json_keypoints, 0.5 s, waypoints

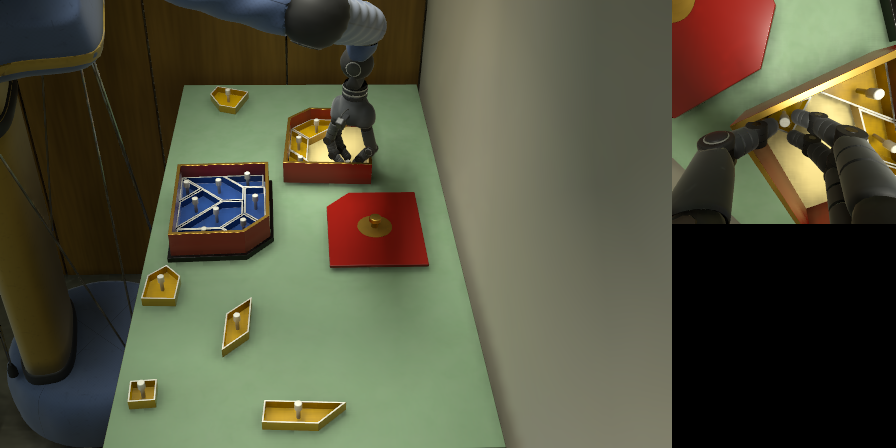R 715 -183 859, -3 2 -100, -74 67 3, 13, tips 0 -19 176, 15 19 179, -15 15 178. Base. Camera 291 -1763 1955, 19 76 -62, 97 -23 2
{"arm": {"points": [718.1, -185.1, 979.2, 726.9, -194.1, 858.7, 702.2, -171.9, 859.8], "thumb": [0.0, -18.9, 176.4], "index": [15.2, 18.6, 178.8], "middle": [-15.2, 15.0, 177.7]}, "base": [0.0, 0.0, 0.000]}

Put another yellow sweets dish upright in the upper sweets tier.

{"arm": {"points": [714.6, -183.1, 997.2, 725.2, -193.5, 877.0, 700.1, -171.6, 877.5], "thumb": [0.0, -18.8, 176.4], "index": [15.2, 18.3, 178.8], "middle": [-15.2, 16.7, 178.3]}, "base": [0.0, -0.1, -0.001]}
